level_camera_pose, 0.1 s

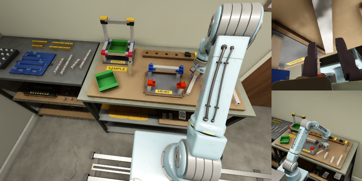R 339 583 474, -17 94 -29, 86 0 -52, 28. Base. Camera 658, 0 84 55, 100 0 0
R585646368483594471586500448028 B500500500

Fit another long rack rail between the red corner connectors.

R585650366482594471586500448028
